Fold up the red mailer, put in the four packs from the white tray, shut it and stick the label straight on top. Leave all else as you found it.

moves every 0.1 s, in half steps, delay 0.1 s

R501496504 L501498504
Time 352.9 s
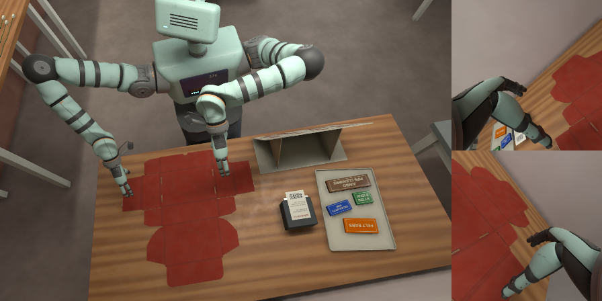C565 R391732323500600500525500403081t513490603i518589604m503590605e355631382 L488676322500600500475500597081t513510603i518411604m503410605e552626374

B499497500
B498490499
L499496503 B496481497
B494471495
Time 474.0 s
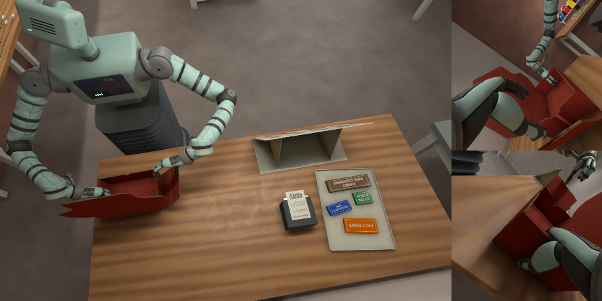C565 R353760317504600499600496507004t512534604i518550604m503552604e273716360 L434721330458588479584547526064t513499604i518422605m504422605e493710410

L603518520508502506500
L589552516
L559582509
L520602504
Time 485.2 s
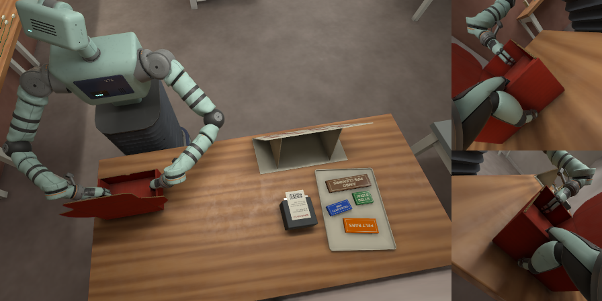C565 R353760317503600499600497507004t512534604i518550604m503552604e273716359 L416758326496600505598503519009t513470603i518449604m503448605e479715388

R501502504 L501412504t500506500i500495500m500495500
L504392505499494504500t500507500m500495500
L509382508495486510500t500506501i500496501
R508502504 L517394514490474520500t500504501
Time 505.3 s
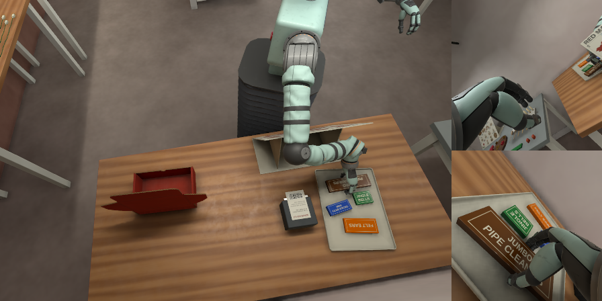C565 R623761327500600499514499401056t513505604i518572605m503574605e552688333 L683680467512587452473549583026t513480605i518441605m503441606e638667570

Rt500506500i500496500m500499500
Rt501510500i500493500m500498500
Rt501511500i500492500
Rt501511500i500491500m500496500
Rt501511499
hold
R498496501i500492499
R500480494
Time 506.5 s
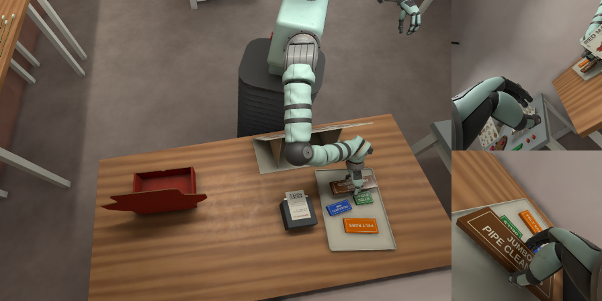C565 R624750321500600499514500401051t513508605i518571606m503572605e552681330 L683680467512587452473549583026t513480605i518441605m503441606e638667570

R507384483500496500500t501511499i500493499m501497499
R516390512500482500500i500492499
R529402537500468500500t501512499
R538418555500456500500t501511499m500497500
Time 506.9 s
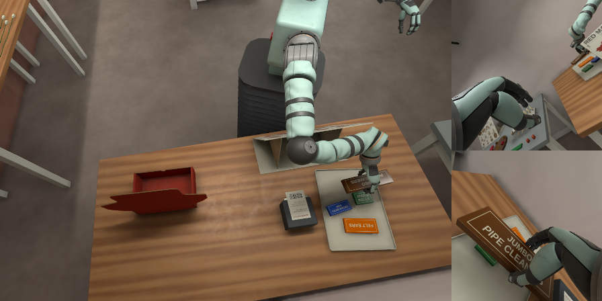C565 R627726319500600499524499403050t513508605i518570605m504571605e550666325 L683680467512587452473549583026t513480605i518441605m503441606e638667570

R546438565500450500500t501510499i500493500
R544452560500454500500t501509500i500494500m500498500
R537462549502460499500t500508500
R523472535502472499500i499494500
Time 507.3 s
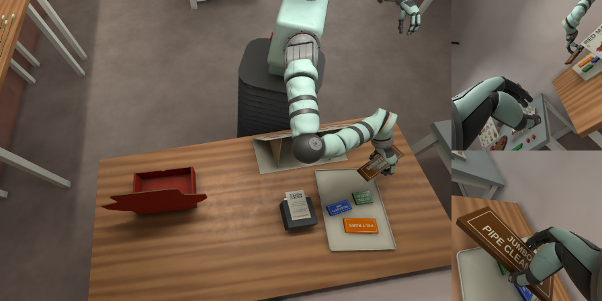C565 R637714332500600499555499417051t513508605i518571605m504572605e554661324 L683680467512587452473549583026t513480605i518441605m503441606e638667570

R513482521500484500500
R504490511500492500500t501511499i499493500m500497500
hold
Rt501512499i500492499
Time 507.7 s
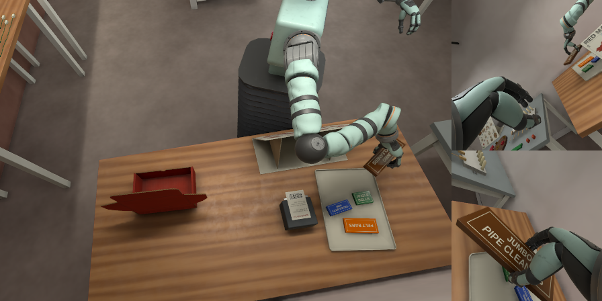C565 R639711336500600499565500424051t513508605i517571606m504572605e556661324 L683680467512587452473549583026t513480605i518441605m503441606e638667570

Rt501511499
Rt501510499
B500500496
Rt501509500i500494500 B500499488
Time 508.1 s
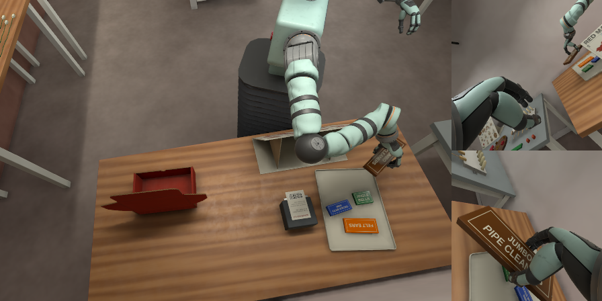C565 R639711336500600499564500424050t513508604i518570605m504571605e555661324 L683680467512587452473549583026t513480605i518441605m503441606e638667570

Rt500508500m500498500 B499499479
Rt500507500i500495500 B499499471
Rt500508500 B499498463
Rt501510500i500494500 B499498456
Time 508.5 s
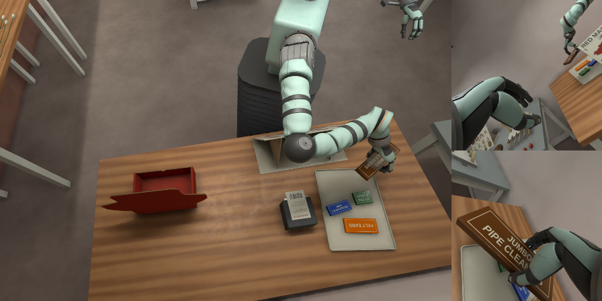C565 R630711331500600499559500419051t513508605i518571605m504572605e547661324 L683680458508587451479549585026t513480605i518441605m503441606e644667565

Rt501511499i500493499m500497499 B499498449
Ri499492500 B499497442
Rt501511499 B498497436
B498497432
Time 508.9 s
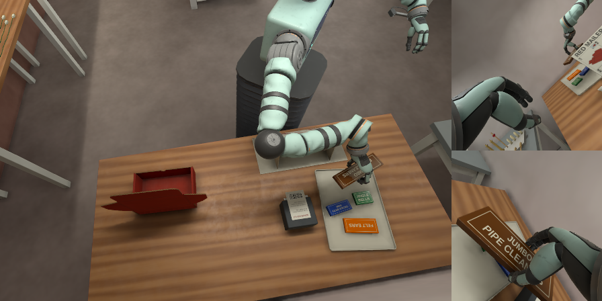C565 R607711321500600499544500410050t513508605i518571605m504571605e526661328 L680680437500587451494549587026t513480605i518441605m503441606e659667551

Rt500510499 B498496428
R498496501 B498496424
B498497421
B498497421
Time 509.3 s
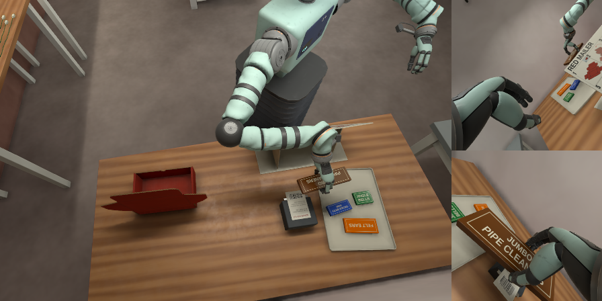C565 R573711314500600500523500403050t513508604i517571606m503571605e496661339 L671680411489587452514549586026t513480605i518441605m503441606e676667527

B498496420
B498496420
Ri500493499 B498496422
B498496424
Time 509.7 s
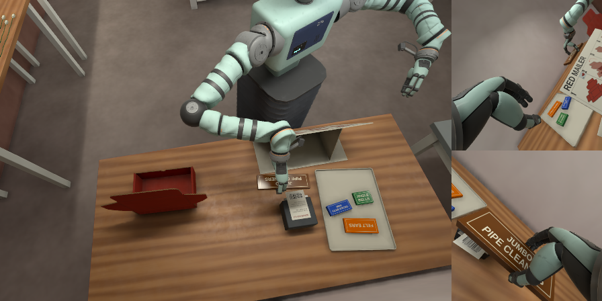C565 R536711315500600500498500400050t513508604i517570606m503571605e468661358 L654680385477587456534549580026t513480605i518441605m503441606e688667496

Rt501509499m500498500 B498497427
Rt501509500i500494500 B498497430
Rt501508500i500495500 B498497436
Rt500507500 B498497441
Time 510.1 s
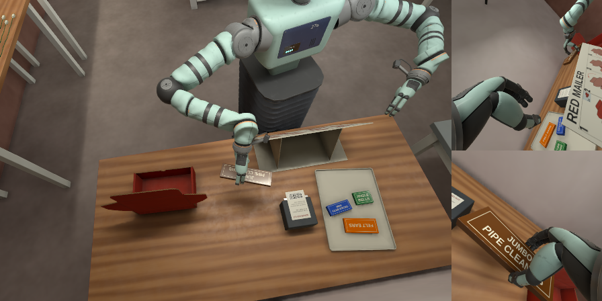C565 R503711324500600500476500403051t513508604i518571605m503571605e446661382 L635680366468587462551549570026t513480605i518441605m503441606e692666466

B498497447
Rt500509500i500494500 B499498454
B499498461
Rt501510499i500493500 B499498469
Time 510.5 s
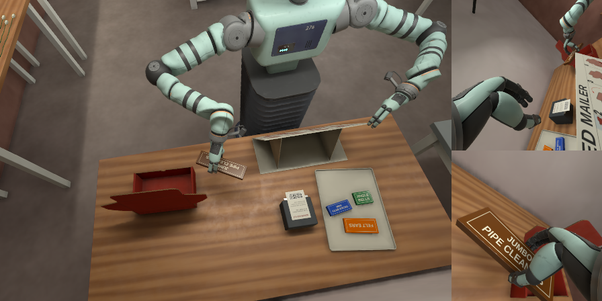C565 R482711335500600500461500408051t513508605i518571605m503572605e434661402 L618680356463587468562549561026t513480605i518441605m503441606e690667444

Rt501511499m500497500 B500499477
Ri500492499 B500500486
B500500494
Rt501509500i500493500
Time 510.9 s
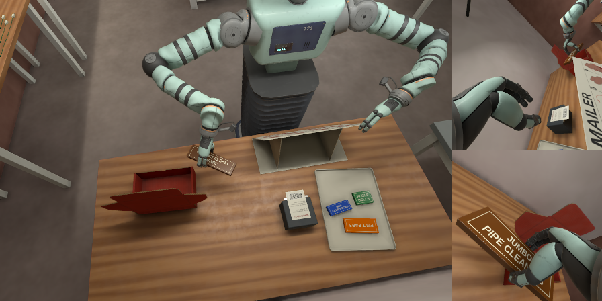C565 R474711340500600500456500410050t513508605i518571605m503572605e430661412 L611680352461587470565549558026t513480605i518441605m503441606e689667434

hold
Rt501508500i499494500m500498500
Rt501509500
Rt501511499i500492499m500497500
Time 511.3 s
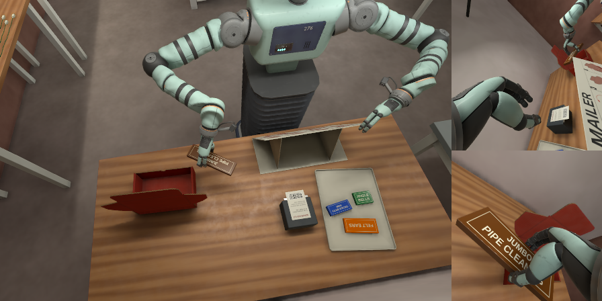C565 R474711340499600500456500410051t513508605i518571606m503572605e430661412 L612680352461587470565549557026t513480605i518441605m503441606e689667434

Rt501512499
hold
Rt500511499
Rt500510499i499493500
R498498501t500509499
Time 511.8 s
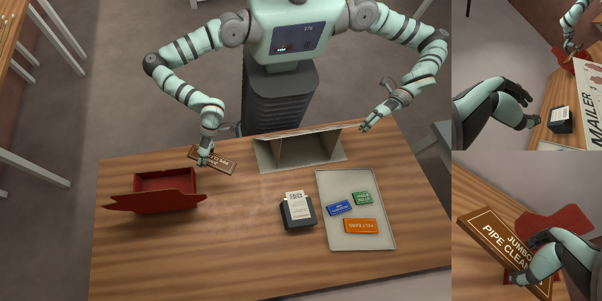C565 R474711340499600500456500410050t513508605i518570605m503571605e430661412 L612680352461587470565549558026t513480605i518441605m503441606e689667434

R484504497500494500500i499494500
R463512491500488500500i500494500m500498500
R435524481500482500500t501508500
R409536472499474498500
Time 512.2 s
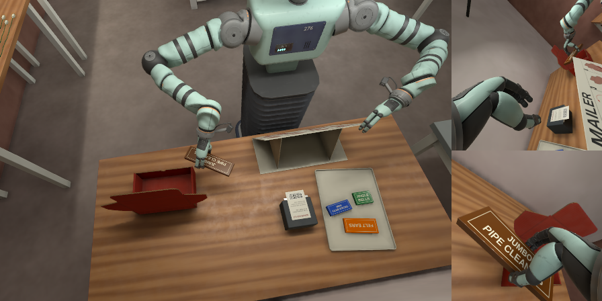C565 R470712338499600500460500409051t513508604i518571605m503571605e429660414 L612680352461587470565549558026t513480605i518441605m503441606e689667434

R397542467499470498500
R395542466498468501500
R395540466498470501500t500510499i500493499m500497499
R394538464500472500500t500511499
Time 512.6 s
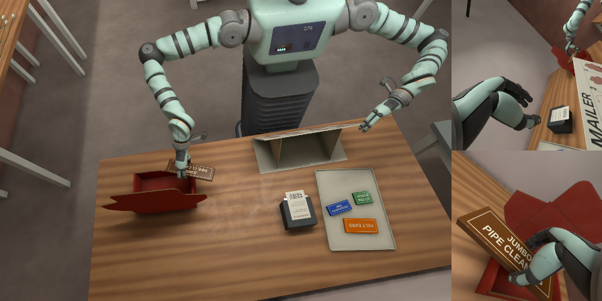C565 R449722331500600500481500402051t513508605i518571606m503572605e426657420 L611680352461587470565549557026t513480605i518441605m503441606e689667434

R394532464498478501500
R401526464498482501500t500510499
R427518475498488501500t500509499i499494500
R455514485498494501500t501508500m500498500
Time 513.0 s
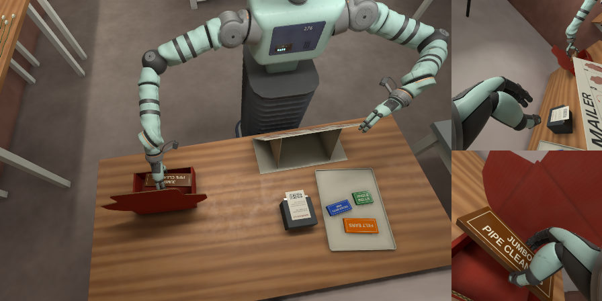C565 R426730323501600500498500400050t513508604i518571605m503571605e429664416 L611680352461587470565549558026t513480605i518441605m503441606e689667434

R477530493t501507500i500495500
R496556499
R503586501
R502602499t500509500i500494500
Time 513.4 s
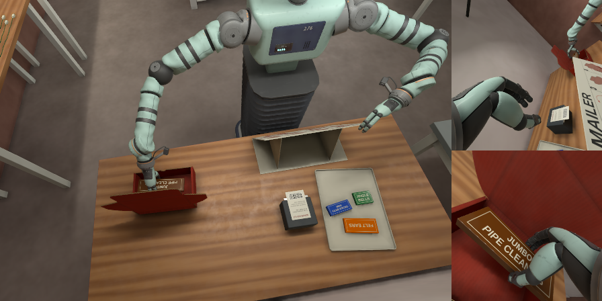C565 R419738321501600500501500400051t513508604i518571605m503572605e432672412 L611680352461587470565549557026t513480605i518441605m503441606e689667434

R502592499
R502568499
R502538499t501510499i499493500m500497500
R503520503t501508500i500494500
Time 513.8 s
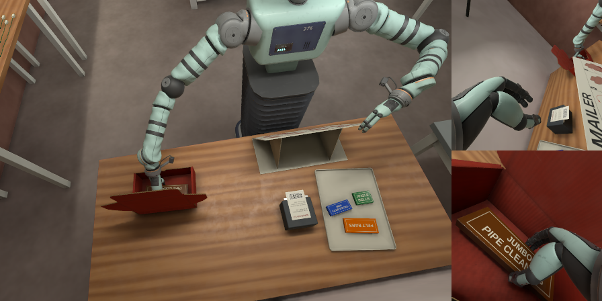C565 R419758320501600500501500400051t513508605i518571605m503572605e442685406 L611680352461587470565549558026t513480605i518441605m503441606e689667434

R503508503t500503500i500498500m500499500
Rt500499500i500501500m500501500
Rt500499500m500502500
Rt500498500i500502500m500502500
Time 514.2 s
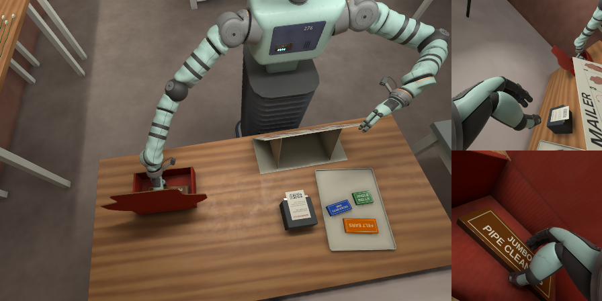C565 R420761320500600499501499400052t513507605i518572605m503572605e444687404 L612680352461587470565549557026t513480605i518441605m503441606e689666434

Rt500497500i500502500m500503500
Rt500494500i500506500m500506500
Rt500491500i500509500m500509500
Rt500491499i500509499m500509500
Rt500493499i500507499m500507500
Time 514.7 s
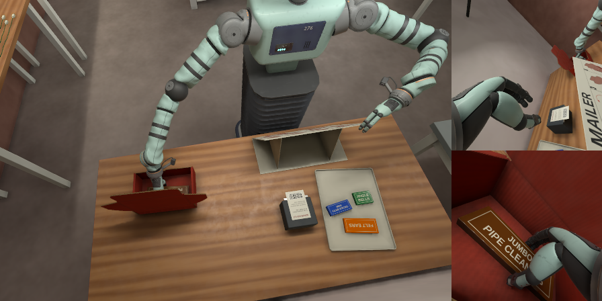C565 R420761320500600499501499400062t513502605i518577606m503577605e444687404 L612680352461587470565549557026t513480605i518441605m503441606e689667434

R501500502502498499500t500497500i500501500m500507501
Rt500501500i500498500
R501496502
R501480502
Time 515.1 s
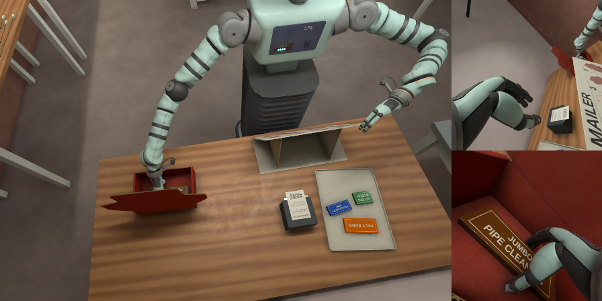C565 R420761320500600500502500400073t513496604i518582605m503581605e444687404 L612680352461587470565549557026t513480605i518441605m503441606e689667434

R498454501t500501500i500499500
R501418502500500500500m500497500
R506390505i500501500
R525384513500504500500
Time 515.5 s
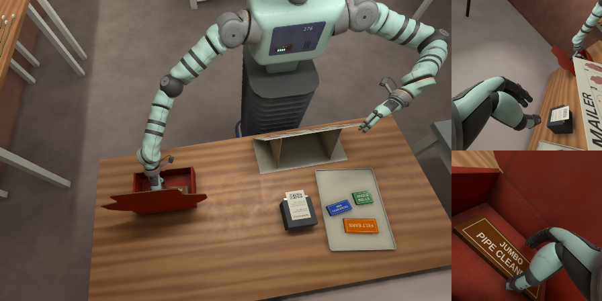C565 R419752320500600500502500400071t513498604i518580605m503584606e438681408 L611680352461587470565549558026t513480605i518441605m503441606e689667434

R551394524500508500500
R580418534499512498500
R601440541501516497500
R608450543501522497500
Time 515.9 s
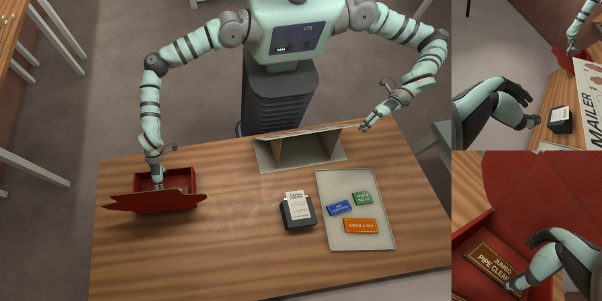C565 R430730324499600499496499400070t513498604i518581605m503582606e428663418 L611680352461587470565549557026t513480605i518441605m503441606e689667434

R609450541501528497500
R611450540499532498500
R609450539500534500500
R599454534500530500500
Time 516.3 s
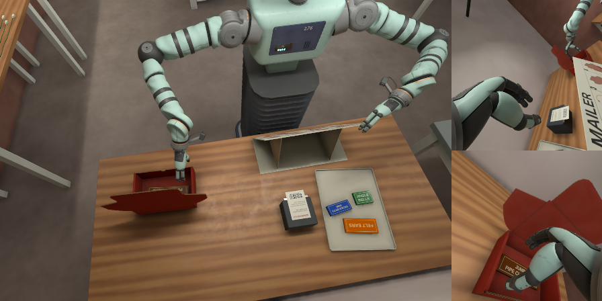C565 R454720333500600500476500403070t513498604i518581605m503582606e426656420 L611680352461587470565549558026t513480605i518441605m503441606e689667434

R584460528500524500500
R559470521502518499500
R536480514501510497500
R519490509499504498500
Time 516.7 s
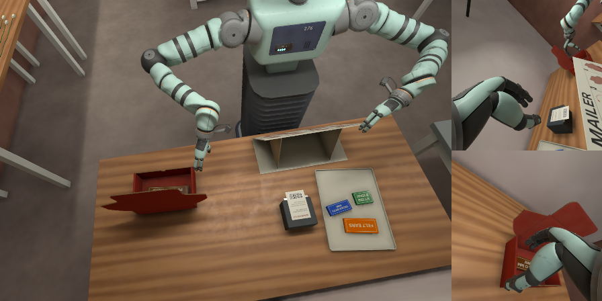C565 R472712339500600500457499409070t513498604i518581605m503582606e429659413 L612680352461587470565549558026t513480605i518441605m503441606e689667434

R506496505500502500500
hold
hold
R501496502
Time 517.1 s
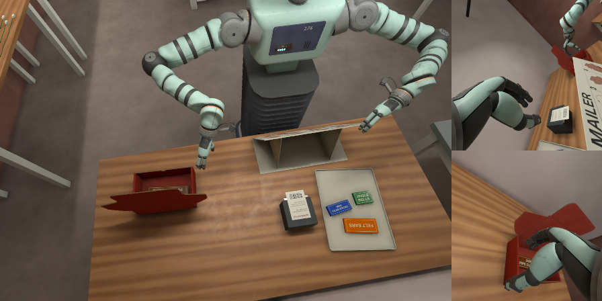C565 R474711339500600500455500410070t513498604i518581605m503582606e429660412 L611680352461587470565549557026t513480605i518441605m503441606e689667434

B500500504
B500501511
B501501520
B501501529
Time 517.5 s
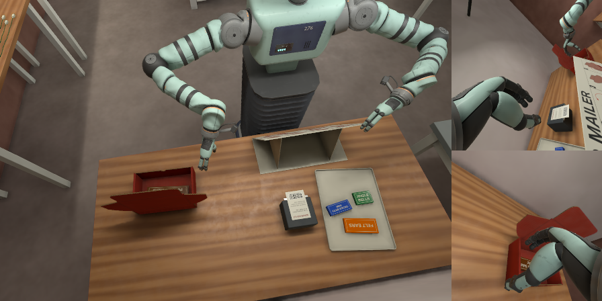C565 R477711338500600500458500409070t513498604i518581605m503582606e430660410 L614680353461587469564549559026t513480605i518441605m503441606e689667436

B501502537
B501503545
B501503551
B501503558
